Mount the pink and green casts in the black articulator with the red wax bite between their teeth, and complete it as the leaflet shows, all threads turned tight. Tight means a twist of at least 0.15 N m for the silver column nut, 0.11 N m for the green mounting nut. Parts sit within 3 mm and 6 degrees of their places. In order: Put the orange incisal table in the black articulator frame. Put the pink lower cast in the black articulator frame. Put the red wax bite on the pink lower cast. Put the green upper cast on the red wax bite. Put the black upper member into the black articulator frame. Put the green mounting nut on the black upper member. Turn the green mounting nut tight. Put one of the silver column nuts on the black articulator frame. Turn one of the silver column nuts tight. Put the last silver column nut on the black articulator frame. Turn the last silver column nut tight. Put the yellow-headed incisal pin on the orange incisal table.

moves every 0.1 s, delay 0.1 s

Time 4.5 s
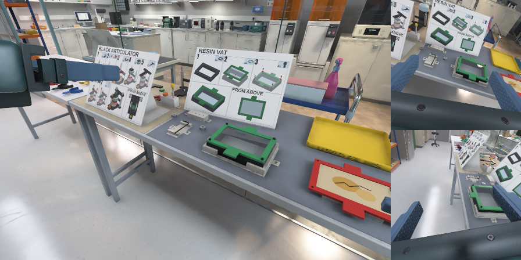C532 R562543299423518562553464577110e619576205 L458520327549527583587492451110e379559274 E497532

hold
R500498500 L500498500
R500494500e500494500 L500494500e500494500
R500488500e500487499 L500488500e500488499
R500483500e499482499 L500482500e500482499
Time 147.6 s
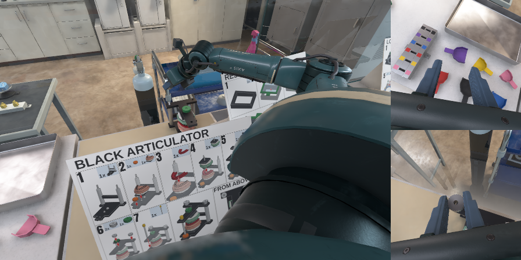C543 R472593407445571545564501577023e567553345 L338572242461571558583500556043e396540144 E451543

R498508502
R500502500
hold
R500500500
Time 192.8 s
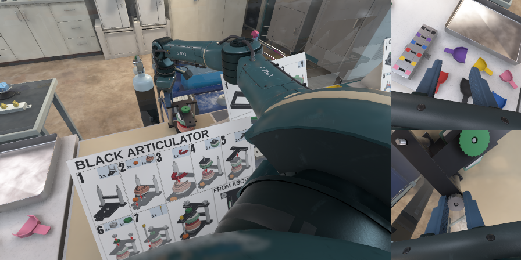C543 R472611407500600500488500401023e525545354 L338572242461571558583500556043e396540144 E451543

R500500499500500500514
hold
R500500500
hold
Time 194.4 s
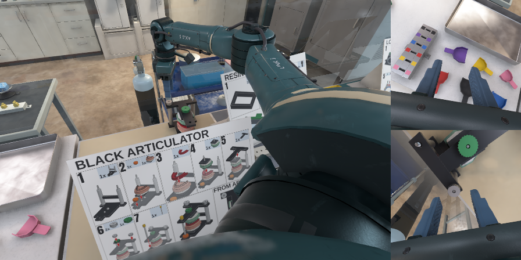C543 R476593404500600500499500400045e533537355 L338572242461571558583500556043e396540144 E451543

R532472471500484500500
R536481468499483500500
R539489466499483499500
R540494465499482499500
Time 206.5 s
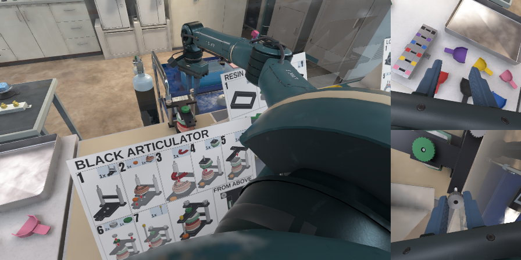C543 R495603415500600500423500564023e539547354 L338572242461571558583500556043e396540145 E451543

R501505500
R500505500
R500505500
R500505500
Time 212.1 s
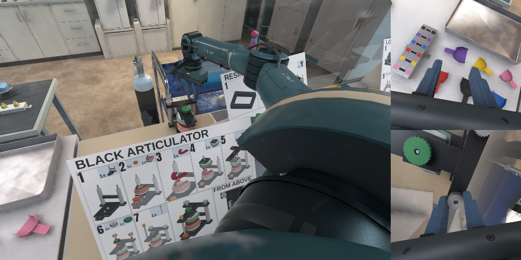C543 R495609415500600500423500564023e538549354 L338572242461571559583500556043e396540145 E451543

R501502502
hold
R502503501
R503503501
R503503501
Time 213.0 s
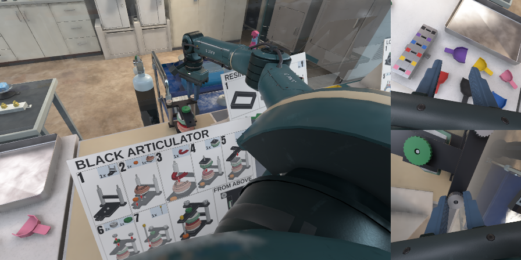C543 R496609415499600500423499564023e540549354 L338572242461571558583500556043e396540145 E451543

R501503497
R500503497
hold
R499503498
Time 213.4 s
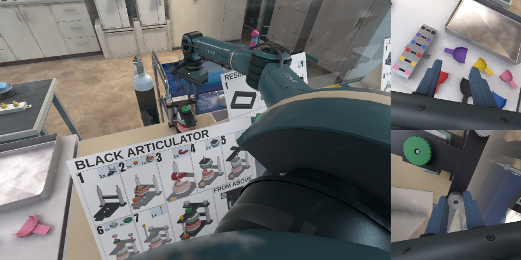C543 R495609415500600501423499564023e540549354 L338572242461571558583500556043e396540144 E451543

R499503499
R499503500
R499503501
hold
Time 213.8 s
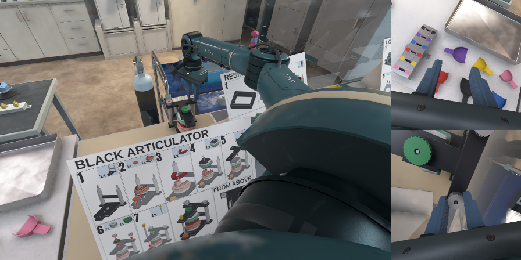C543 R495609415500600500423500564023e539549354 L338572242461571559583500556043e396540145 E451543

R499502501
hold
R499503500
R498503501
hold
R497503502
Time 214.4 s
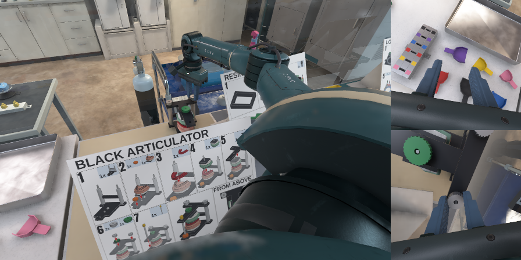C543 R495609415500600500423500564023e538549354 L338572242461571559583500556043e396540145 E451543

R497502503
hold
R497503503
R496503503
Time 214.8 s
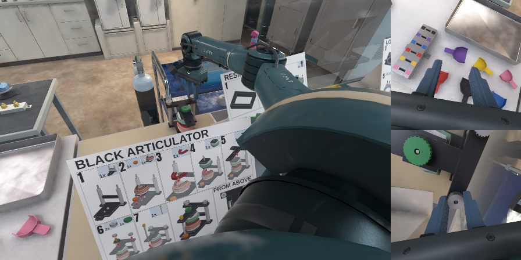C543 R495609416501600499423501564023e537549354 L338572242461571559583500556043e396540145 E451543

R497502504
R498502504
hold
R499502502501499501500
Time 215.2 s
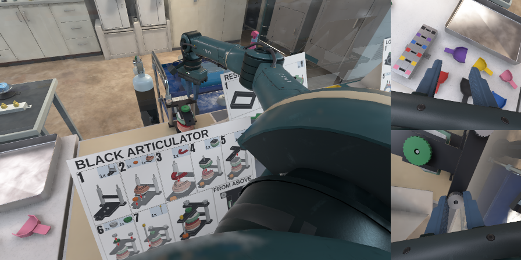C543 R495609416501600499423502564023e536549354 L338572242461571559583500556043e396540145 E451543

R499501501
R500499501
R500499500
R500500500
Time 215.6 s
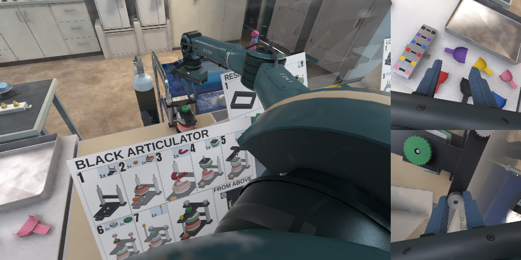C543 R495609416501600499423501563023e538549354 L338572242461571558583500556043e396540145 E451543

R500501500500501500500
R500503501
R499504501
R499505500
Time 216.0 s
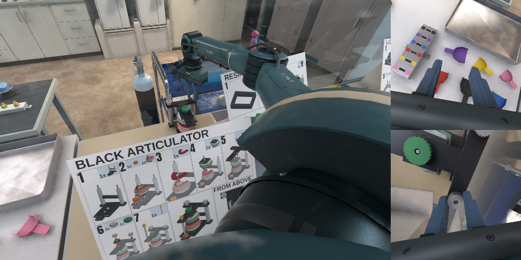C543 R495609416500600500423500564023e538549354 L338572242461571559583500556043e396540145 E451543

R499505500500499500500
R499504500
hold
R499503500
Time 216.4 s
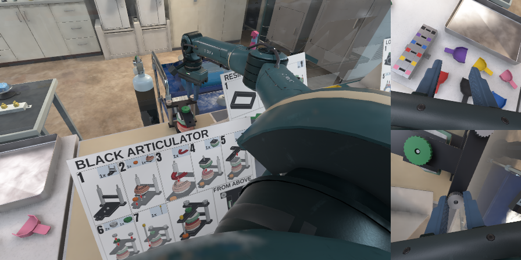C543 R495609415500600500423500564023e538549354 L338572242461571559583500556043e396540145 E451543

hold
R500503500
R499502497
R498502496
R498503497
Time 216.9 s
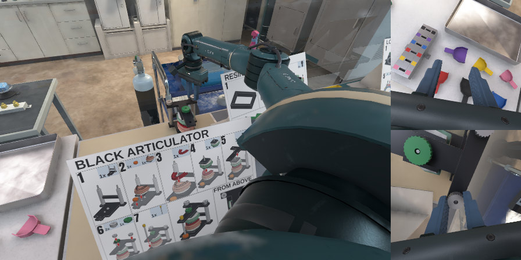C543 R495609415500600500423500564023e539549354 L338572242461571558583500556043e396540144 E451543

hold
R498502498
R498503499500500500500
R498503499500500499500
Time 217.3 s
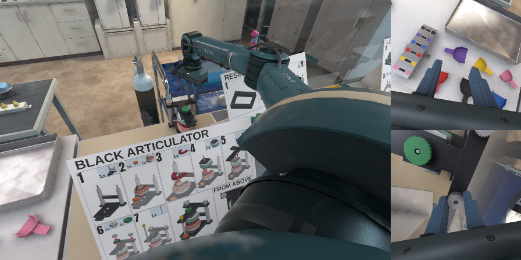C543 R495609415500600500423500564023e539549354 L338572242461571558583500556043e396540145 E451543

R502502501
R502500500
R502499499
R503499499
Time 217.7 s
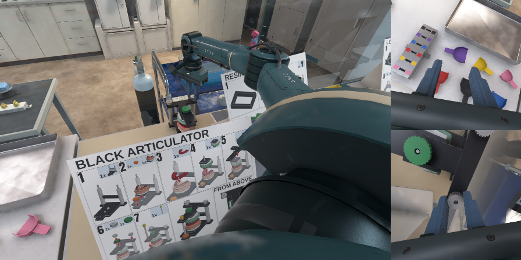C543 R496609415501600501423500564023e539549354 L338572242461571558583500556043e396540144 E451543

R504500499
R503502499
R502503500
R501504500
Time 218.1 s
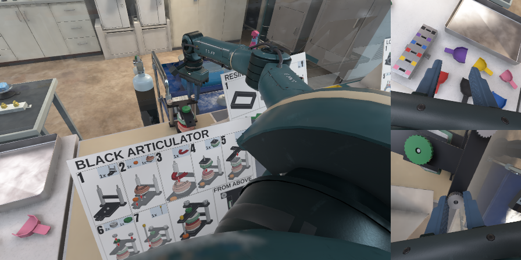C543 R496609415501600501423500564023e540549354 L338572242461571559583500556043e396540145 E451543

R502504499
R504504499
R504504498
R503503497
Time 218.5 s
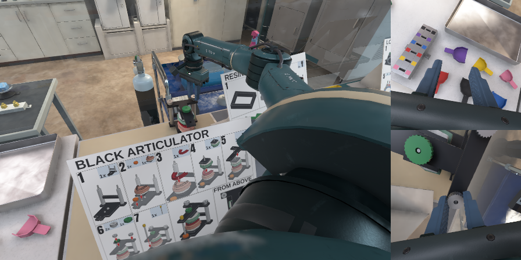C543 R497609415500600501423500564023e541549354 L338572242461571559583500556043e396540145 E451543

R503503497
R503503496
R502503497
hold
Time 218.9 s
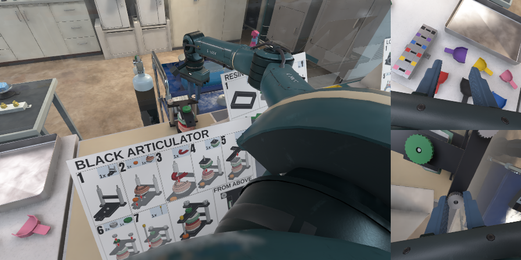C543 R497609415501600501423500564023e541549354 L338572242461571558583500556043e396540144 E451543

R500503499
R499503500
hold
R499503501
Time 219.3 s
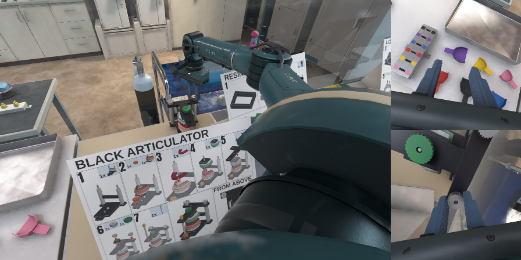C543 R497609415501600501423500564023e540549354 L338572242461571559583500556043e396540145 E451543

hold
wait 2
R499503500
hold
R498503499
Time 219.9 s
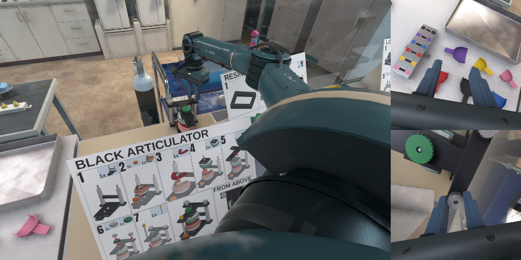C543 R497609415501600501423500564023e540549354 L338572242461571559583500556043e396540145 E451543

R497502499
R497503498
R496503498
R495503497
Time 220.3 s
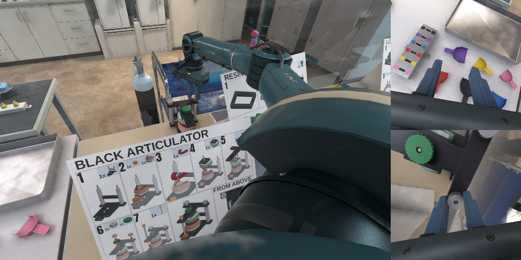C543 R497609415501600501423501564023e540549354 L338572242461571559583500556043e396540145 E451543

R493502497
R492503496
R493503497
R494502498
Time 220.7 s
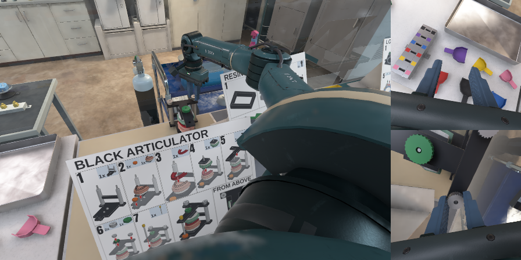C543 R496609415502600501423501564023e540549354 L338572242461571559583500556043e395540145 E451543

R495501498
R496499499
R497500500
R498501500
R498501500
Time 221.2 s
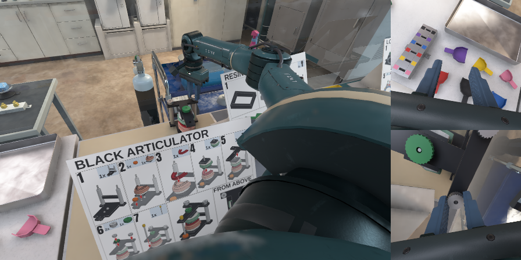C543 R497609415502600501423501564023e540549354 L338572242461571558583500556043e396540145 E451543

R497502499
R497503499
R498503499
R498504499
hold
R499503499
R499503500
hold
R500503500
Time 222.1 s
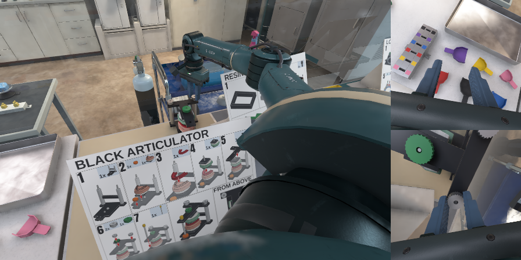C543 R497609415501600500423501564023e540549354 L338572242461571559583500556043e396540145 E451543

hold
R499502500
R498503501
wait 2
R497503502
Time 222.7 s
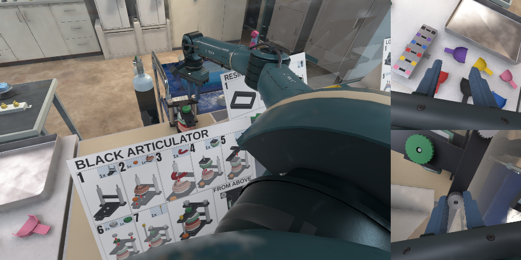C543 R497609415502600500423501564023e539549354 L338572242461571559583500556043e396540145 E451543

R496503503
R496502504
R496503504
hold
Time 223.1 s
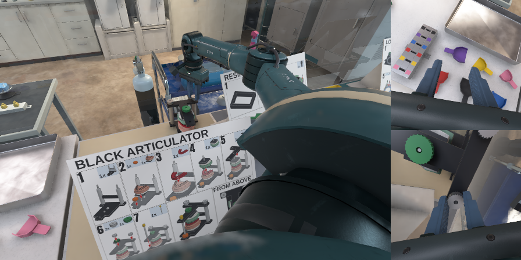C543 R496609416502600500423501564023e538549354 L338572242461571559583500556043e396540145 E451543

R497502501
R498502500
hold
R499502499
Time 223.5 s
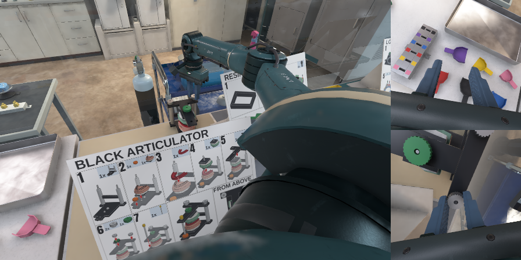C543 R496609416502600500423501564023e538549354 L338572242461571559583500556043e396540145 E451543

hold
R499503500
R499503501
hold
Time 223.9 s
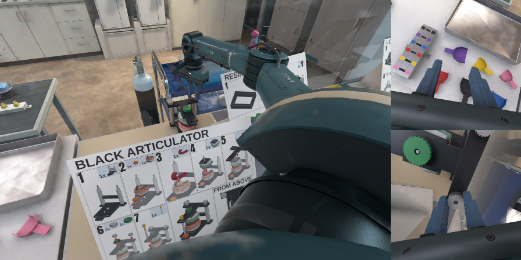C543 R497609416501600500423501564023e538549354 L338572242461571559583500556043e396540145 E451543

R500502502
R501502503
R502503503
R503503503
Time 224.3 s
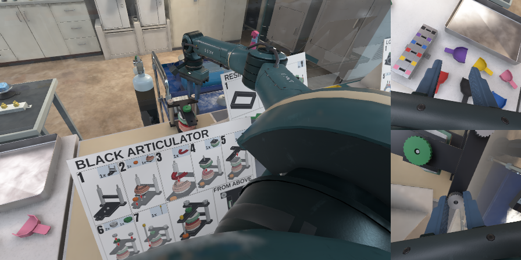C543 R497609416501600500423501564023e538549354 L338572242461571559583500556043e396540145 E451543

R504502504
R505503504
R505502503
R504500502
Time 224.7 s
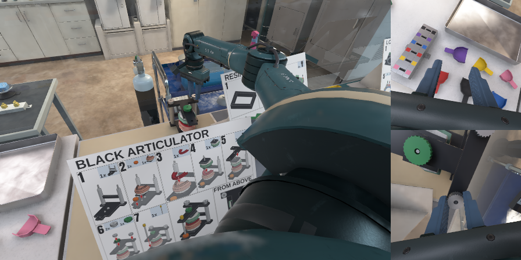C543 R497609417500600500423501563023e538549354 L338572242461571559583500556043e396540145 E451543

R502499501
hold
hold
R503499501
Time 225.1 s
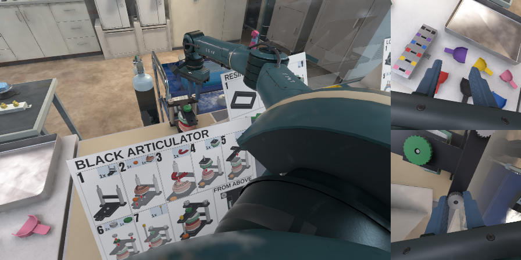C543 R497609416501600500423501563023e539549354 L338572242461571558583500556043e396540145 E451543

R501499500
R501500499
R500500499
R499501498
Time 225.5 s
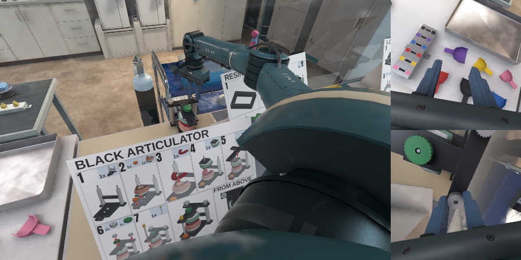C543 R497609416501600500423500564023e539549354 L338572242461571558583500556043e396540144 E451543

hold
hold
R500500500500500500500
hold
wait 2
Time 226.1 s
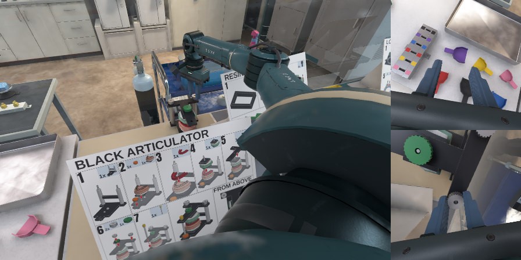C543 R497609416501600501423501564023e539549354 L338572242461571558583500556043e396540145 E451543

R500500500500500500505
hold
R500500499500508500500
R499500498500527500500
R499501498500544500500
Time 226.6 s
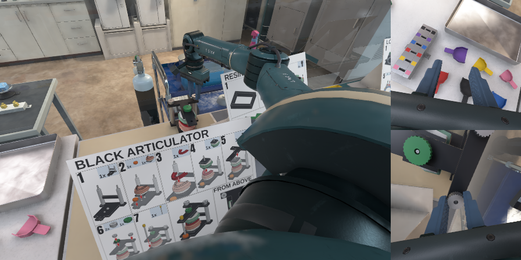C543 R497609416501600501430500571024e539549354 L338572242461571558583500556043e396540144 E451543

R499501497500551500500
R499501497500553500500
R499501497499553501500
R499501497499552501500
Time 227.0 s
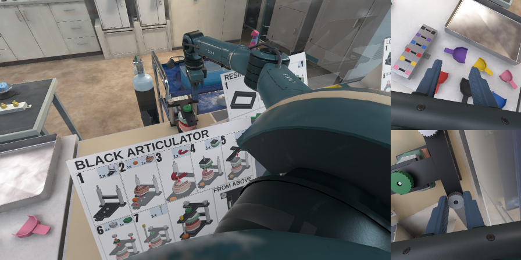C543 R497609416501600501497499600024e539550354 L338572242461571558583500556043e396540144 E451543

R499501497499552500500
R499501496499552500500
R499501496499553500500
R499501497499552500500
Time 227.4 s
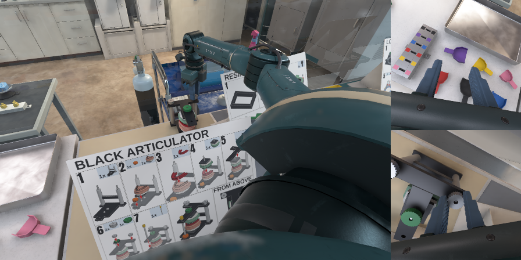C543 R497609416501600501567499574024e539550354 L338572242461571558583500556043e396540144 E451543

R498501497500552500500
R498501497500553500500
R498501497499552500500
R498501497499552501500
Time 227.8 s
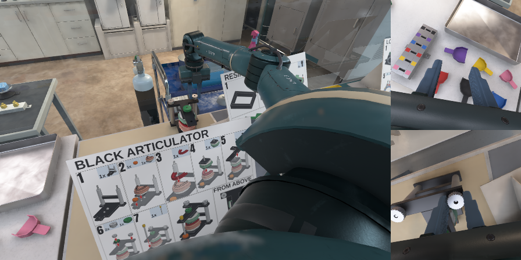C543 R497609416501600501600499505023e539550354 L338572242461571558583500556043e396540144 E451543

R497501497499552501500
R497501497499553500500
R497501497499553500500
R497501498500552501500
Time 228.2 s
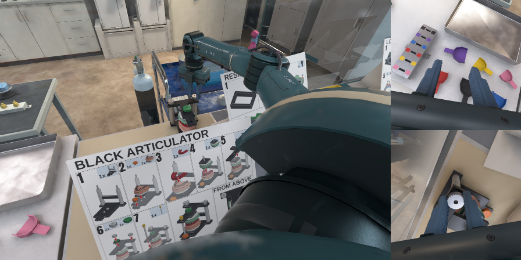C543 R497609416502600501575499434023e539551354 L338572242461571558583500556043e396540144 E451543

R497501498500552501500
R497501498499544501500
R497501498499525501500
hold
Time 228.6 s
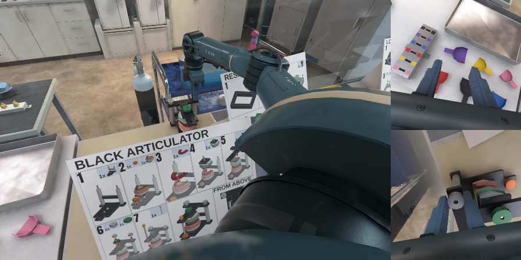C543 R497609416501600501517501402023e539551354 L338572242461571558583500556043e396540144 E451543

hold
R500500500500500500500
hold
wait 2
R499500500500500500510
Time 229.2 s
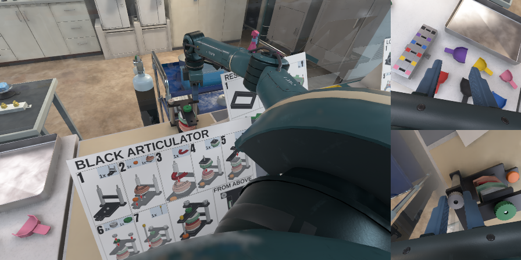C543 R497609416501600501514501401023e539551354 L338572242461571558583500556043e396540145 E451543

R499500500500500500507
hold
R499500499499486500500
R498501498499466500500
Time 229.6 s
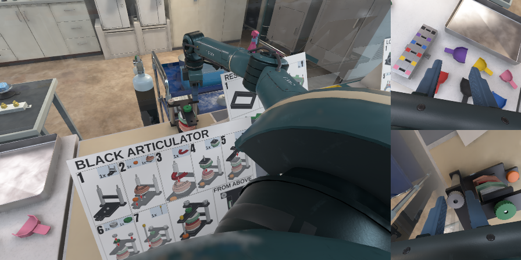C543 R497609416501600501517500401030e539551354 L338572242461571558583500556043e396540145 E451543

R498501498500453500500
R500500499500449501500
R501500500500449500500
R501500500500449500500
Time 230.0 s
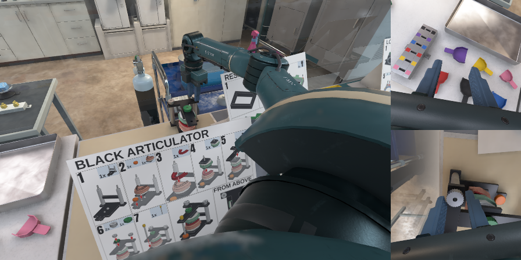C543 R497609415501600500575500434030e539551354 L338572242461571558583500556043e396540145 E451543

R500500500500448500500
R500500500500448500500
R500500500500449500500
R500500500499449500500
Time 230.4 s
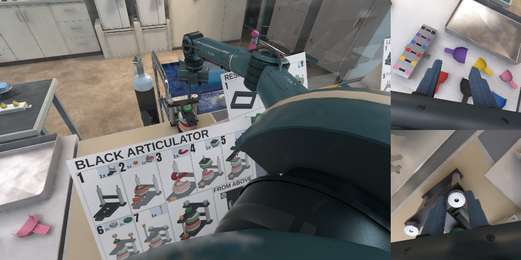C543 R497609415501600501600499505030e539551354 L338572242461571558583500556043e396540145 E451543

R500500500499449500500
R500500500500449500500
R500500501500449501500
R500500501500448501500
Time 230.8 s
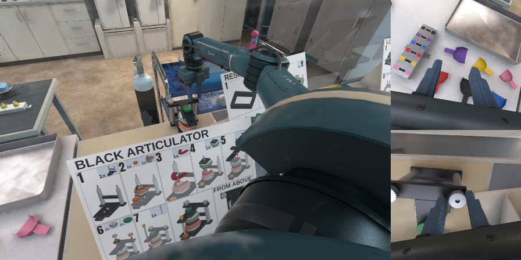C543 R497609415501600500569499572031e539551354 L338572242461571558583500556043e396540145 E451543

R500500500500448500500
R500500500500449500500
R500500501500449500500
R500500501500449500500
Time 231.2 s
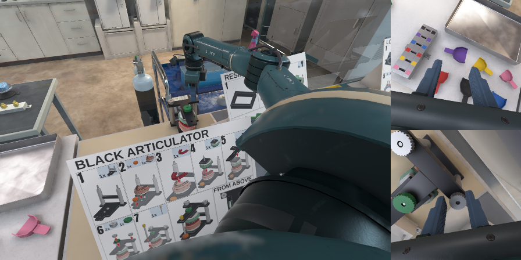C543 R497609416501600500499500600030e539550354 L338572242461571558583500556043e396540145 E451543

R500500500500449500500
R500500500500449500500
R500500500500449500500
R500500500500448500500
